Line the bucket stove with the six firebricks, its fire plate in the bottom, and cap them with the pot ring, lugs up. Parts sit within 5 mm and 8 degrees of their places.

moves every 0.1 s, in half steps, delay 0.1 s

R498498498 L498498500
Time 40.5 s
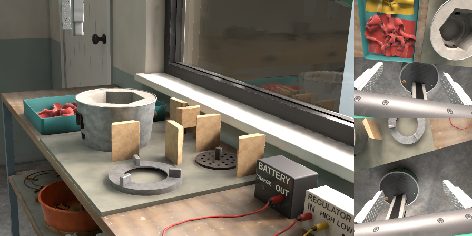C516 R443530516500600500542500409110e398469435 L416535638500600500540500409110e331493677

B502497498
B506491494
R500500498 B511482488
B516472482
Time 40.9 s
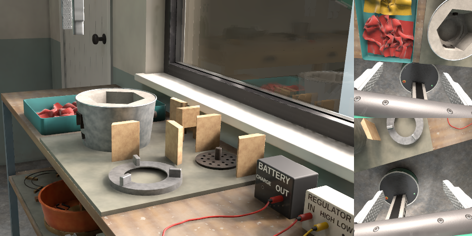C516 R445529511500600499540499408110e400468431 L421535635500600499539499408110e338493674

B521464477
B525457472
B528451468
B531447466
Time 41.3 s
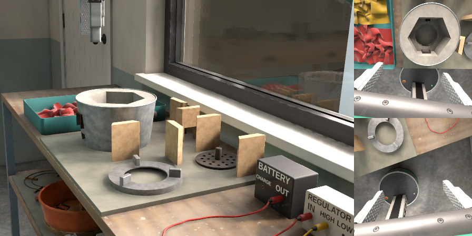C516 R461530486500600499532500405110e408469410 L447535611499600500531500405110e367493658

B532444464
L497498496 B533443463
B532443463
B531445464
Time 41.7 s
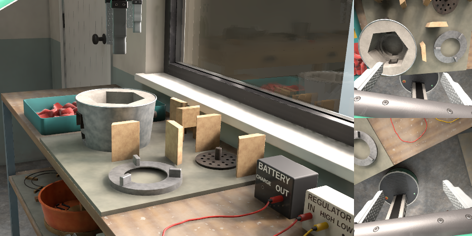C516 R478530450500600500521500402110e417469381 L478535576499600500520500402110e403493632

B529448467
B527453470
B524460474
B520468478
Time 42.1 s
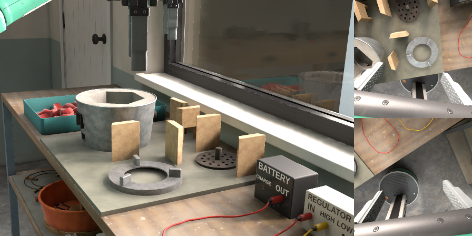C516 R489530419500600500512500401110e421469356 L500535544499600500511500401110e431493607

B514476484
B509485490
hold
hold
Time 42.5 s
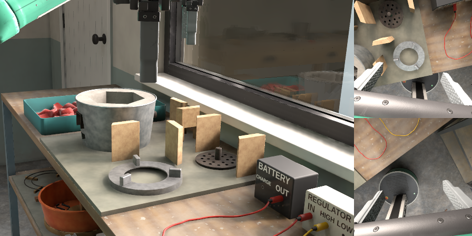C516 R492530408500600500509500400110e422468347 L507535532499600500507500400110e441493599

hold
hold
hold
hold
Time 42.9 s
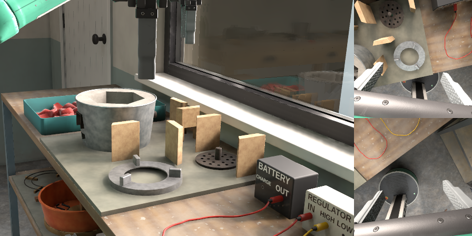C516 R491530409500600500509500400110e422469348 L507535534499600500507500400110e441493598

hold
hold
hold
hold
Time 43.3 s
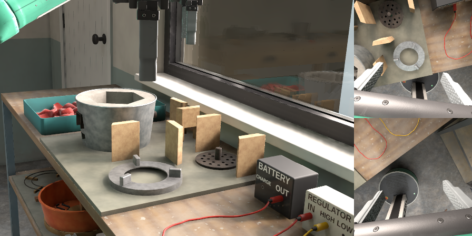C516 R491530409500600500509500400110e422469347 L507535534499600500507500400110e441493598

L498528500500500500460
L498560500500500500460
L501580504500500500460
L504586509500502500467e508534511
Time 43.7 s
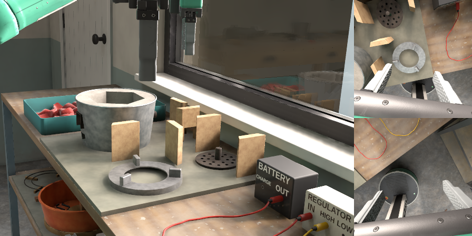C516 R491530409500600500509500400110e422469348 L507546534499600500507500400069e442498600

L511592522500504500500e507538513
L517594533500504500500e509546514
L528590545500506498500e507546515
L534586556500508498500e507546513
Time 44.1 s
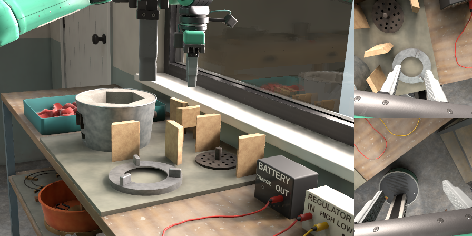C516 R491529409500600500509500400110e422469348 L512567540499600500504500400045e443507604

L537580562500508500500e506546511
L539576563500508500500e507542507
L539574563500510498500
L537576564502510498500
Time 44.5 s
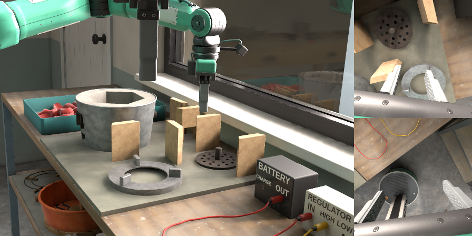C516 R491530409500600500509500400110e422469347 L521584554499600499497499400045e444517606

L537578560502508500500
L536578556502508500500
L530572547500506498500e514534491
L522562536500504498500
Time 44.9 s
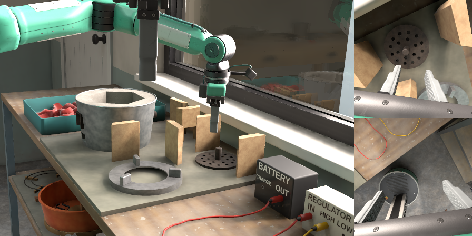C516 R492530409500600500509500400110e422469347 L529602566499600500491500400045e446526606

L510542520
L504526507502502498500
L500512502
hold
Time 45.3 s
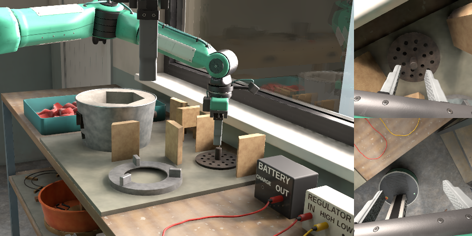C516 R491530409500600500509500400110e422469347 L531609569500600500490500401045e448529605

hold
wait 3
L496494499
hold
hold
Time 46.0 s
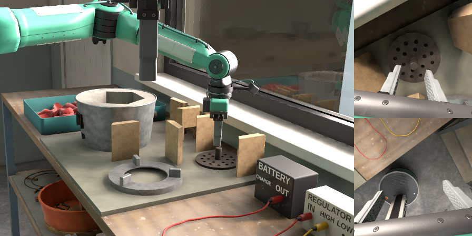C516 R491530409500600500509500400110e422469347 L531609569500600500490500401045e447529605

hold
L500510498
L501522496
L501530496
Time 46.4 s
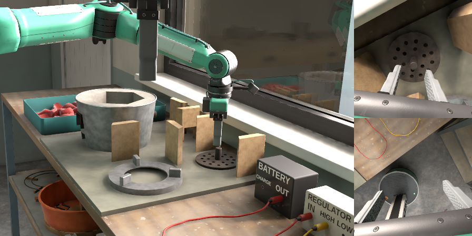C516 R491530409500600500509500400110e422469347 L531611569500600500490500401045e448530605

L500534498
L498528500
L498518500500500500500
L498508500
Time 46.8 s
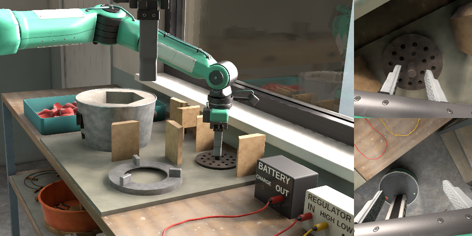C516 R491530409500600500509500400110e422469347 L532617569500600500490500401045e449534604

hold
hold
L498498500500500500460
L498498500500500500460
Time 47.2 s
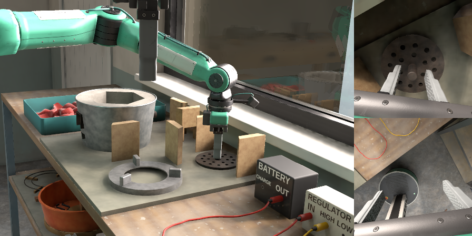C516 R491530409500600500509500400110e422469347 L532618569500600500490500401045e449534604

L498498498500500500460
L498498498500500500480
hold
hold
L498484498
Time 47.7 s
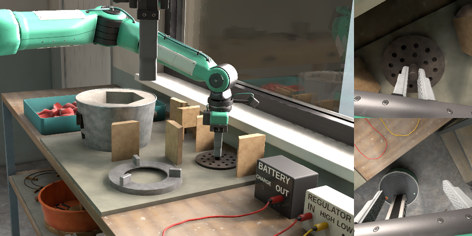C516 R491530409500600500509500400110e422469347 L532618569500600500490500401017e449534604

L498466498e502484498
L500432500e498468500
L498402500e495458503
L494388501e489454506
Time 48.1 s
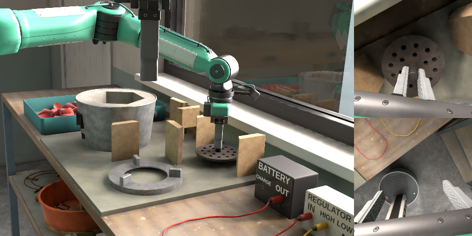C516 R492529409500600500509500400110e422468347 L532606569500600500490500401017e448528605

L485388505500504500500e484454509
L470396512500512500500e471460520
L451406522500518500500e456466533
L429428535500526500500e440478547
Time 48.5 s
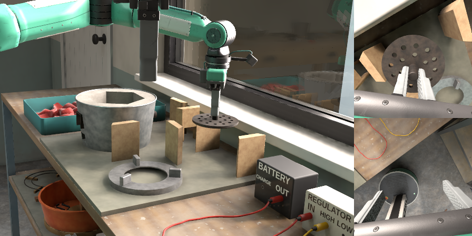C516 R492530409500600500509500400110e422469347 L525585572500600500482500402017e440519610

L413450542498532500500e426492556
L403474546498536500500e416502558
L402488548500538500500e413508554
L402494548500536500500e412514548
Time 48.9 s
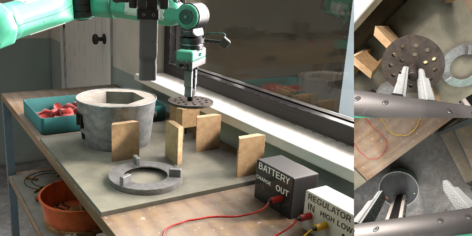C516 R491529409500600500509500400110e422468347 L506578582500600500456500410017e421518623

L401496546500536500500e407522545
L399496547500538500500e404526540
L399496547500538500500e401530534
L399496547500538502500e402534528
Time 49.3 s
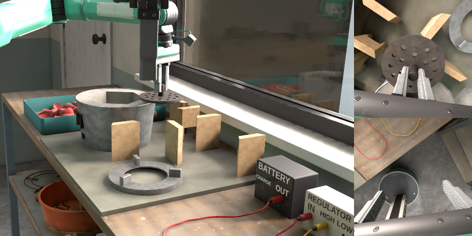C516 R491530409500600500509500400110e422469348 L484579593500600500433500426017e399524633

L401494546500536502500e400538522
L403496544500536500500e401538514
L411498542500534500500
L426496535500528500500
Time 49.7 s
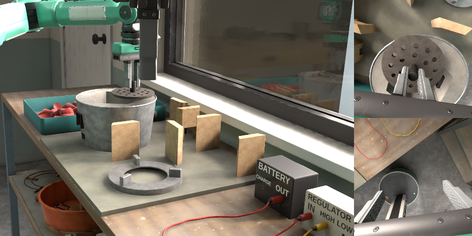C516 R491529409500600500509500400110e422468348 L464578604500600500416500446017e377533636

L440494526500522502500
L458496517500516502500
L475496509500508500500
L486494503500504500500
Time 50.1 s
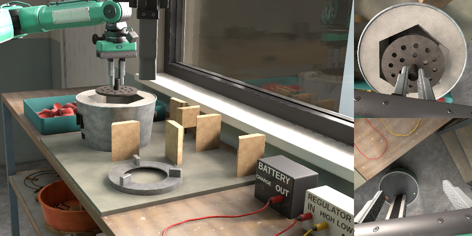C516 R491529409500600499509500400110e422468348 L455579608500600500410500457017e367537636

hold
hold
hold
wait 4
L499506496
